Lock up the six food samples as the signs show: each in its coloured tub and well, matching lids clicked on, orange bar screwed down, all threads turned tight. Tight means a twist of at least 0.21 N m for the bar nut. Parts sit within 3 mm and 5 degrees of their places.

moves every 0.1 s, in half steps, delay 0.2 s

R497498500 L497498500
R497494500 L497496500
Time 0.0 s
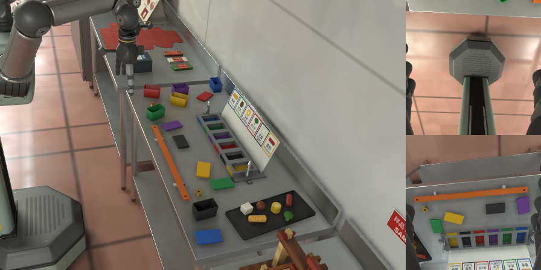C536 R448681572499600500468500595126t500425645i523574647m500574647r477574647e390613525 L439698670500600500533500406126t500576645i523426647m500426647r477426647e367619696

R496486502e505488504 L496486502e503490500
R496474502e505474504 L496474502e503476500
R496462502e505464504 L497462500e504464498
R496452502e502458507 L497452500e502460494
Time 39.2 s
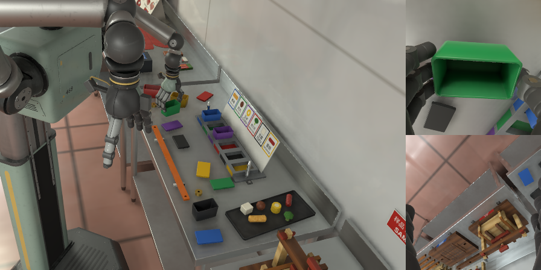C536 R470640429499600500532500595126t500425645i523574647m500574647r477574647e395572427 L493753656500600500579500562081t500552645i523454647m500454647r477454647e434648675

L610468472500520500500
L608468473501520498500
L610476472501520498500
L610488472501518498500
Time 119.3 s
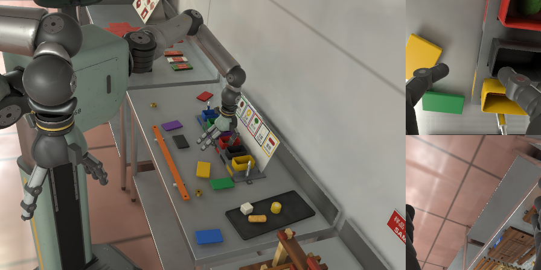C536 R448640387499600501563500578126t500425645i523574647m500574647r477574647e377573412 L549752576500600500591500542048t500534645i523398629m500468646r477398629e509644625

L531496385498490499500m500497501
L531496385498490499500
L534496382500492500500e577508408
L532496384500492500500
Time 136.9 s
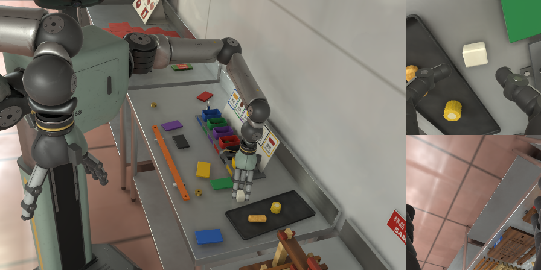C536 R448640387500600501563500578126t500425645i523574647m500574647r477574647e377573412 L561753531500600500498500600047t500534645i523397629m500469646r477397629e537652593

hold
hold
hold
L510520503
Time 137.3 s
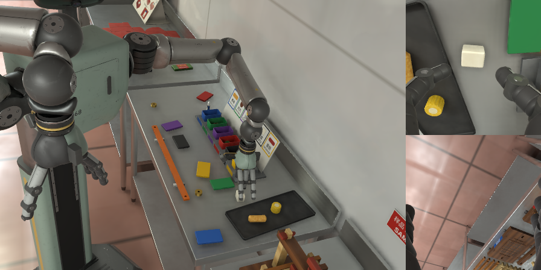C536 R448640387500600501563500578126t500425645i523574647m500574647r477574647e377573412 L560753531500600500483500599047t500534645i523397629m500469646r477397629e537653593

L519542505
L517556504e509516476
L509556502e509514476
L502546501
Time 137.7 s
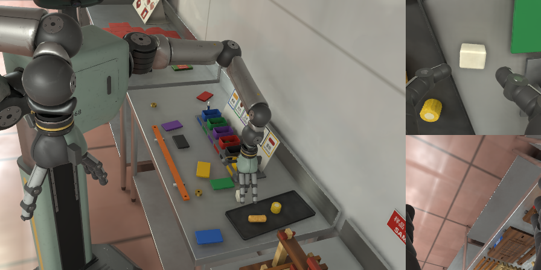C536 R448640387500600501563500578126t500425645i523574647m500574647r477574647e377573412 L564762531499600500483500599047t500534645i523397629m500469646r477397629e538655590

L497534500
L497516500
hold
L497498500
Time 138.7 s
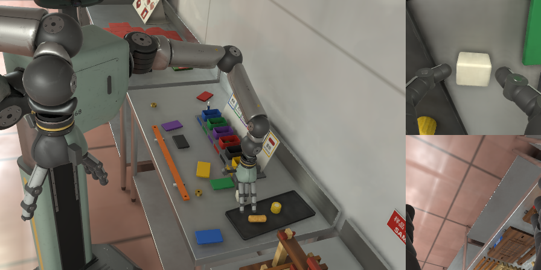C536 R448640387500600501563500578126t500425645i523574647m500574647r477574647e377573412 L564769531500600500483500599043t500531645i523397629m500471646r477397629e538658588

Lt500497499i500505504m500504499r500505505
L497494503500502500500t500496499i500506505m500506499r500506505
L493472515500508500500i500506505r500506505
L484446531500516500500i500505504m500505499r500504503
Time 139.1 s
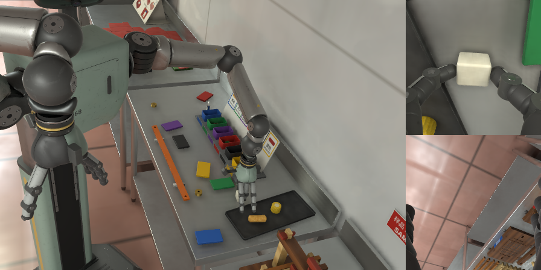C536 R448640387500600501563500578126t500425645i523574647m500574647r477574647e377573412 L564769532500600500483500599033t500526645i523400631m500476646r477399631e538658588

L471440559500536500500i500506504r500505503
L461444584500556500500r500504503
L463456591500564500500i500503502r500504503
L468464591500568500500
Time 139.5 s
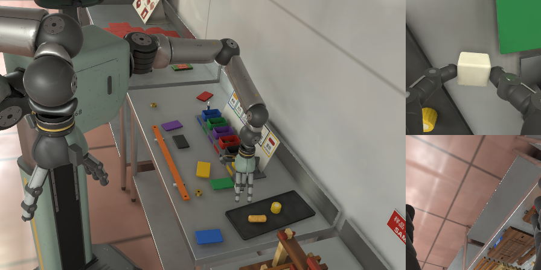C536 R448640387500600501563500578126t500425645i523574647m500574647r477574647e377573412 L559757544500600500510500599031t500525645i523408637m500477646r477407636e531651602

L479470590500570500500
L494476589500570500500
L507484592500570500500
L518490596500570500500
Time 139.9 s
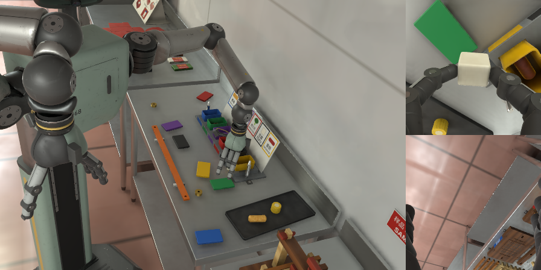C536 R448640387500600501563500578126t500425645i523574647m500574647r477574647e377573412 L554751563500600500558500582030t500525645i523408637m500477646r477409638e518646618

L527496596502564501500
L529500590503554500500
Re503500500 L526506572501538498500e483502511
L517510548501524498500
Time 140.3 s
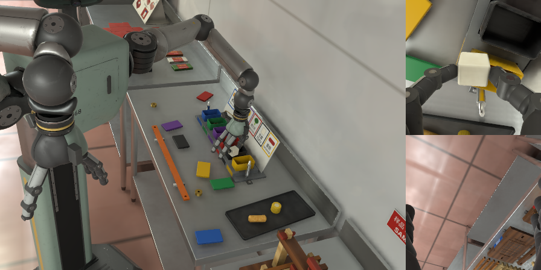C536 R448640387500600501563500578126t500425645i523574647m500574647r477574647e377573412 L559750582499600500587500550030t500525645i523408637m500477646r477409638e510643624

L508506525501512498500
L499500507
hold
hold
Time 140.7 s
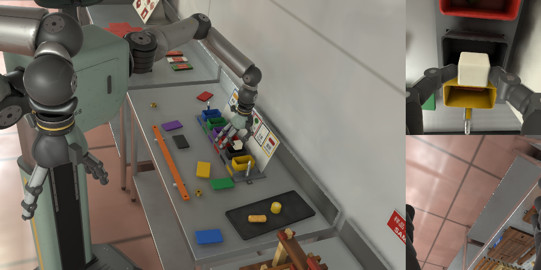C536 R448640387500600501563500578126t500425645i523574647m500574647r477574647e377573412 L563752591500600500593500536030t500525645i523408637m500477646r477409638e509644625

hold
hold
hold
L498498499
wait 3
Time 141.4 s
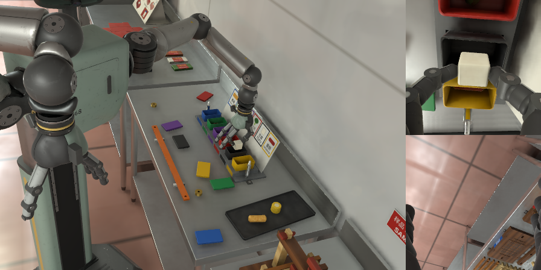C536 R448640387500600501563500578126t500425645i523574647m500574647r477574647e377573412 L563752590500600501593500536030t500525645i523408637m500477646r477409638e509644625

L497514503500504500500
L498530506500506500500
L496532505
L497526500
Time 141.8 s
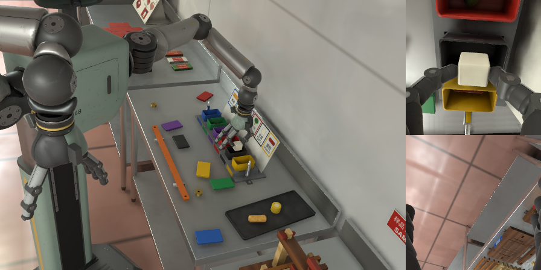C536 R448640387500600501563500578126t500425645i523574647m500574647r477574647e377573412 L563755591500600501594500534030t500525645i523408637m500477646r477409638e510644624

L497514500
hold
hold
hold
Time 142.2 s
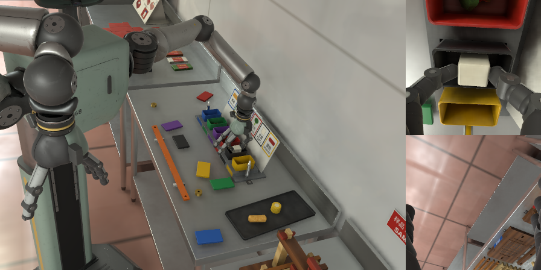C536 R448640387500600501563500578126t500425645i523574647m500574647r477574647e377573412 L563759591500600501594500534030t500525645i523408637m500477646r477409638e511645623

Lt500498500
Lt500499500m500501500
Lt500501500m500499500
hold
Lt500501500m500499500
Lt500502500m500499500
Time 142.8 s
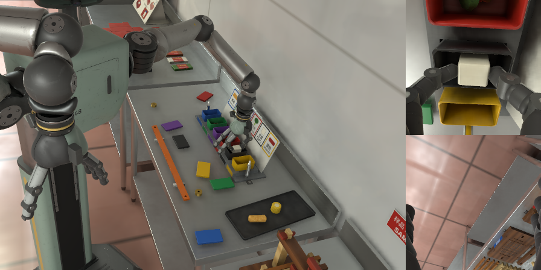C536 R448640387500600501563500578126t500425645i523574647m500574647r477574647e377573412 L563759591500600501594500534032t500526645i523408637m500476647r477409638e511645623

Lt500503500m500497500
Lm500498500
Li500498499r500498499
Li500494496m500499500r500493495
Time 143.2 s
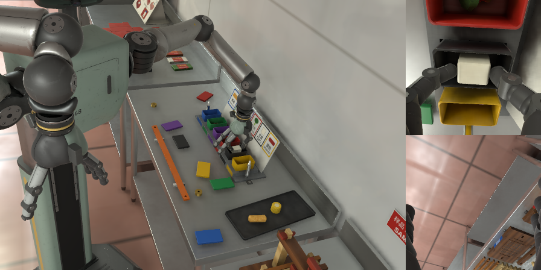C536 R448640387500600501563500578126t500425645i523574647m500574647r477574647e377573412 L563759591500600501594500534036t500528645i523408637m500474647r477409638e511645623

Li500492494r500492494
Li500493494r500494495
Li500494495r500495495
Lr500497497
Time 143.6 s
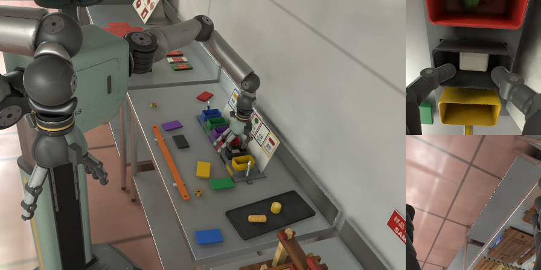C536 R448640387500600501563500578126t500425645i523574647m500574647r477574647e377573412 L563759591500600501594500534038t500529645i523402633m500473647r477402634e511645623

Lr500496496
Lr500498498
hold
L497492497r500495496
L502466488
L510438472498502499500t500502500m500498500
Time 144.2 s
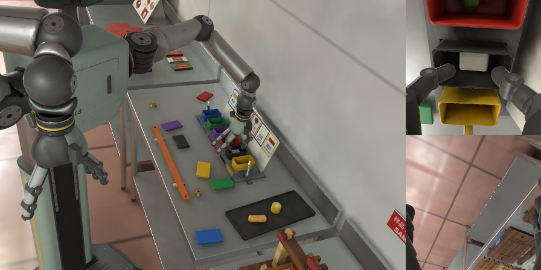C536 R448640387500600501563500578126t500425645i523574647m500574647r477574647e377573412 L563759591500600501594500534039t500529645i523398629m500473647r477403634e511645623

L526438438500504500500t500504500m500496500
L540454408500506500500r500498498
L553476387500508500500
L554494386500508500500
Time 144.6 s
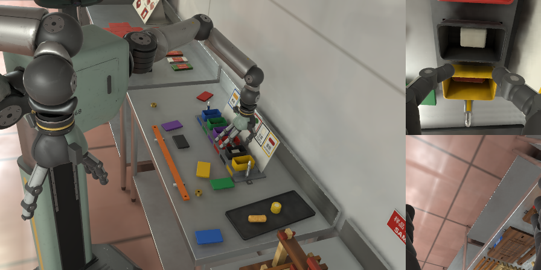C536 R448640387500600500563500578126t500425645i523574647m500574647r477574647e377573412 L568747579501600500595500531044t500531645i523398629m500470647r477399630e516645619

L552502385500508500500r500497498
L551502383500508500500e571518406
L550502385500508500500r500498498e565512398
L551502386500506500500e557512391
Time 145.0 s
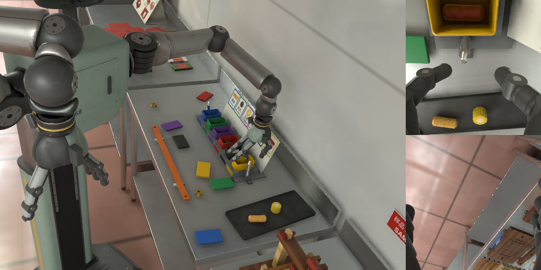C536 R449640387499600501563500578126t500425645i523574647m500574647r477574647e377573412 L579747557500600500597500526046t500533645i523398629m500469647r477399630e532650601

L549506389500506500500e551514386
L545508400500506497500e540514393
L538512417500504497500
L525516442
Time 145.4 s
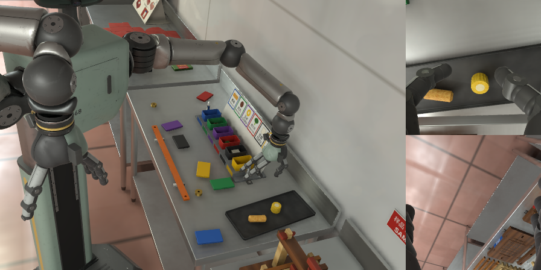C536 R448640387500600501563500578126t500425645i523574647m500574647r477574647e377573412 L591749532499600500598501521046t500533645i523398629m500469647r477397629e543652577

L512510471498502499500
L502502491
hold
hold
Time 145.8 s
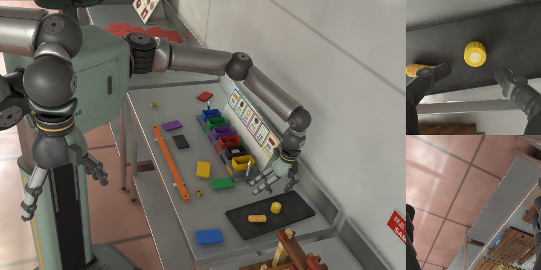C536 R448640387500600501563500578126t500425645i523574647m500574647r477574647e377573412 L596752522500600500598500519046t500533645i523398629m500469647r477397629e545654568

L497498500
hold
L500510494501494498500
L503532487501484498500
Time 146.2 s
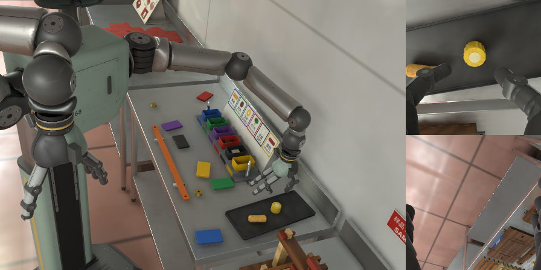C536 R448640387500600501563500578126t500425645i523574647m500574647r477574647e377573412 L596752522500600499598500519046t500533645i523398629m500469647r477397629e545654568

L502548486502478501500
L501556490502478501500
L500552494500484500500
L497540500
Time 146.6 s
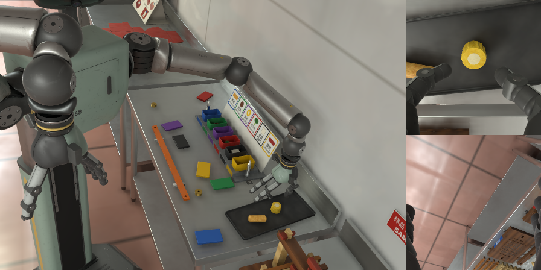C536 R448640387500600501563500578126t500425645i523574647m500574647r477574647e377573412 L597760519500600500595500531046t500533645i523398629m500469647r477397629e545660561

L497524503500498497500
L497508503
L497500500500500500500
hold
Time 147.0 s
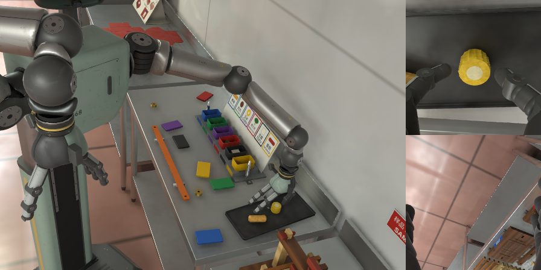C536 R448640387500600501563500578126t500425645i523574647m500574647r477574647e377573412 L597768519500600500593499536046t500533645i523398629m500469647r477397629e545663559

hold
hold
Lt500496500m500504500
Lt500493500m500507500
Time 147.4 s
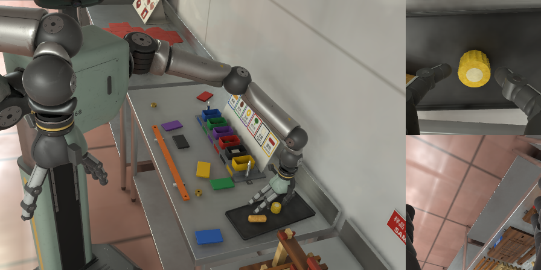C536 R448640387500600501563500578126t500425645i523574647m500574647r477574647e377573412 L597768519500600500593500536046t500533645i523398629m500469647r477397629e545664559

Lt500490500m500510500
Lt500498500m500503500r500501501
Lt500496499i500504503m500505499r500504504
Li500501500m500503499r500501501
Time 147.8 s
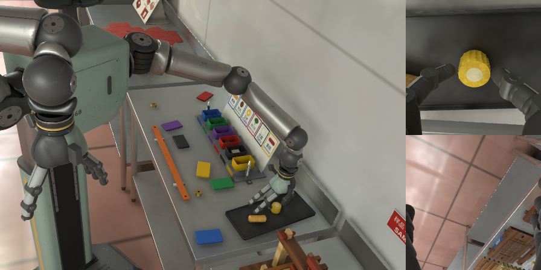C536 R448640387500600501563500578126t500425645i523574647m500574647r477574647e377573412 L597768519500600500593500536033t500526645i523398629m500476647r477397629e545663559

Lt500496499i500503503m500506499r500503502
Li500504503r500502502
L491484508r500505504
L478462520i500505504r500506505
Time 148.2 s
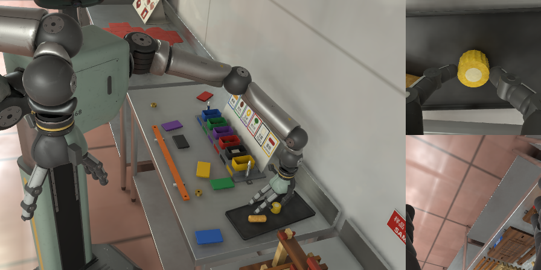C536 R448640387500600501563500578126t500425645i523574647m500574647r477574647e377573412 L597768519500600500593500536030t500525645i523400632m500477647r477400632e545663559

L457452539500502500500i500505504r500504503
L433458561500506500500r500503502
L419468575500506500500
L412472580499508502500i500502501r500503502
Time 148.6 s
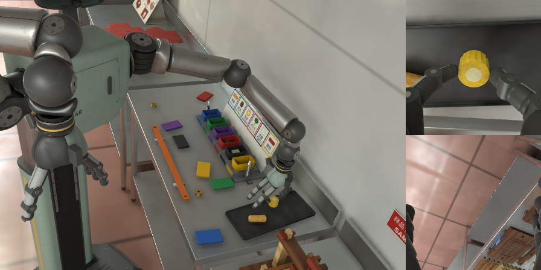C536 R448640387500600501563500578126t500425645i523574647m500574647r477574647e377573412 L589760527501600501594499534030t500525645i523407637m500478647r477406636e543658576

L410476579499510502500
L409478580500510500500
L412476583500510500500
L418478588500510503500
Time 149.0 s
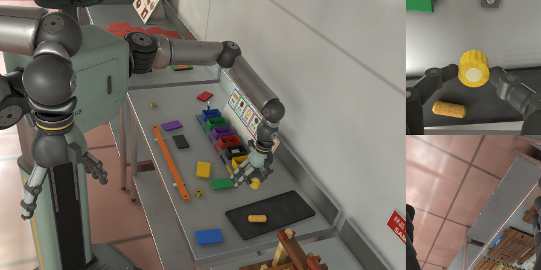C536 R448640387500600501563500578126t500425645i523574647m500574647r477574647e377573412 L570755545501600500596499528030t500525645i523409638m500478647r477408637e532653600

L430482593500512503500
L439484603502512501500
L456488609500512500500e423468566
L472492615500512500500e423474558
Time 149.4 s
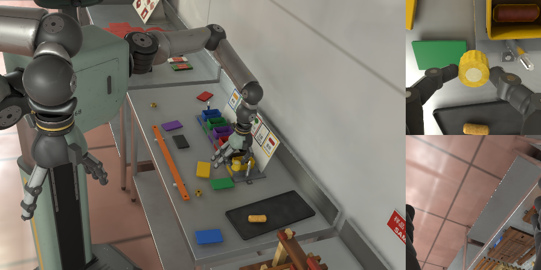C536 R448640387500600501563500578126t500425645i523574647m500574647r477574647e377573412 L555751563501600501598499521030t500525645i523409638m500478647r477408638e517645619

L483494616499510502500e430478546
L490496617499510502500
L495498621500510500500
L495498621501508498500
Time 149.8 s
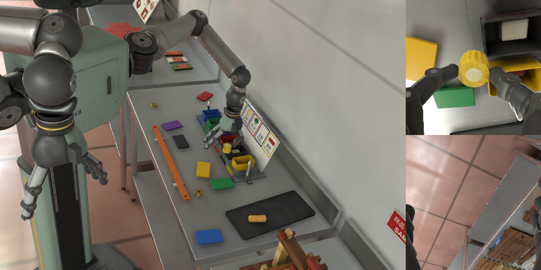C536 R448640387500600501563500578126t500425645i523574647m500574647r477574647e377572411 L550750591500600500599500511030t500525645i523409638m500478647r477408638e500639630

L496498614501506498500
L495500605501506498500e471488510
L496502588501506498500e482498506
L495506561
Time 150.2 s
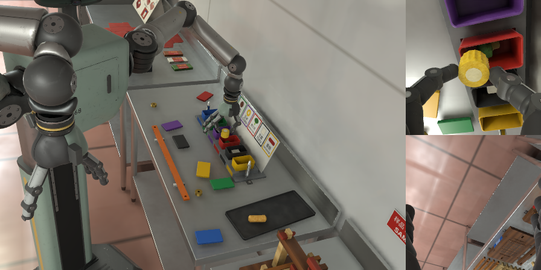C536 R448640387500600501563500578126t500425645i523574647m500574647r477574647e377573412 L549750617500600500600500506030t500525645i523409638m500478647r477408638e491635633

L496508539
L497504516
hold
hold
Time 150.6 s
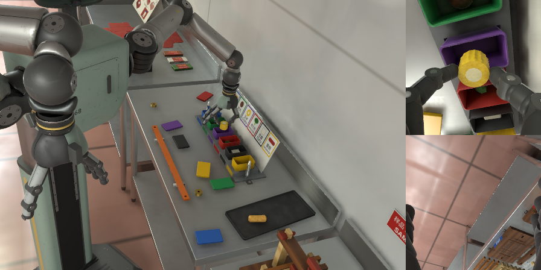C536 R448640387500600501563500578126t500425645i523574647m500574647r477574647e377573412 L549752626501600500600499504030t500525645i523409638m500478647r477408638e490635634

hold
L497518497
L497536495
L500538494
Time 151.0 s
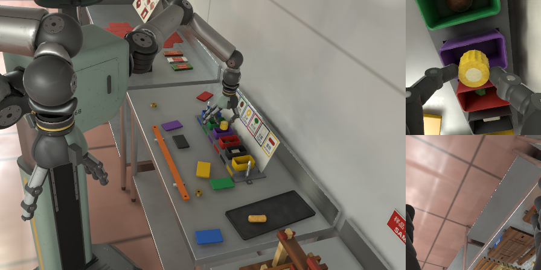C536 R448640387500600501563500578126t500425645i523574647m500574647r477574647e377573412 L549753626501600500600499505030t500525645i523409638m500478647r477408638e491635633

L500530497
L497516500
hold
hold
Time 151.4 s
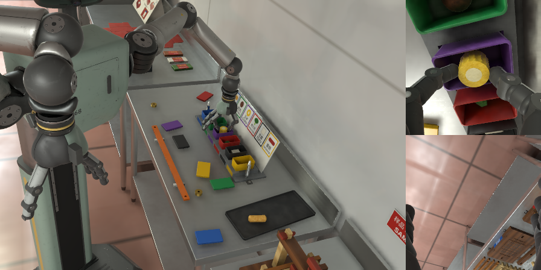C536 R448640387500600501563500578126t500425645i523574647m500574647r477574647e377573412 L550760625500600500600500505030t500525645i523409638m500478647r477408638e495638632

hold
Lt500498500m500503499
Lt500499500m500501500
Lt500501500m500499500
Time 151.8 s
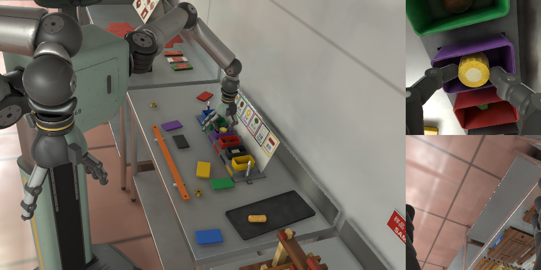C536 R448640387500600501563500578126t500425645i523574647m500574647r477574647e377573412 L549760625501600500600499505030t500525645i523409638m500478647r477408638e495638632

hold
Lt500501500m500499500
Lt500501500m500499500
Lt500503500m500498500
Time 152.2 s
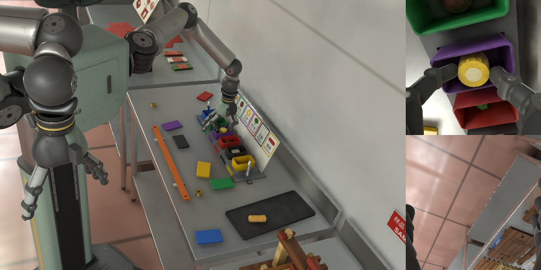C536 R448640387500600501563500578126t500425645i523574647m500574647r477574647e377573412 L549760625501600500600499505033t500526645i523409638m500476647r477408638e495638632

Lt500502500i500496497m500497500r500497498
Li500493495r500493495
Li500491494r500492493
Li500493494r500493494
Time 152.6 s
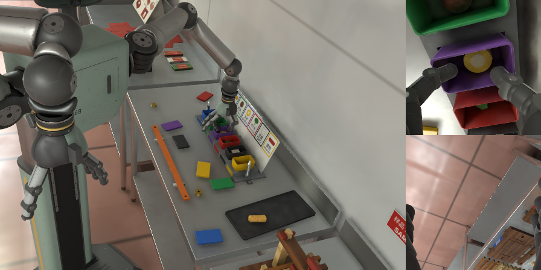C536 R448640387500600501563500578126t500425645i523574647m500574647r477574647e377573412 L549760625501600500600499505037t500528645i523407637m500474647r477407637e495638632

Li500495496r500495496
hold
hold
L497492500
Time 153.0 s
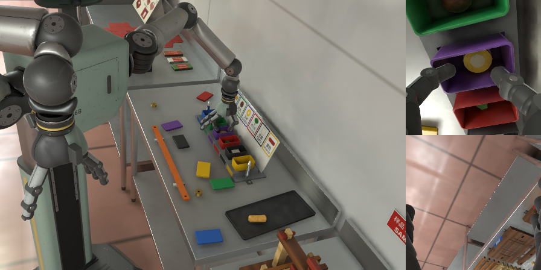C536 R448640387500600501563500578126t500425645i523574647m500574647r477574647e377573412 L549760625501600500600499505038t500528645i523398630m500473647r477398629e495638632

L497488500
L496486499500498500500
L494484498500496500500r500500499
L492488501500492500500
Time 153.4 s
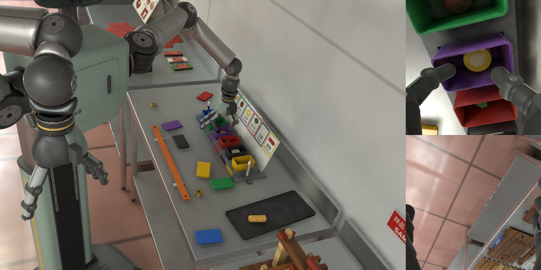C536 R448640387500600501563500578126t500425645i523574647m500574647r477574647e377573412 L549759625501600500600499505038t500528645i523398630m500473647r477398630e494637632

L489492501500488500500t500501500m500499500r500499499
L489494501500486500500t500505500m500495500r500496496e488506505
L489496501500486500500t500508500m500492500r500496496
L487498500500486500500t500511500m500489500
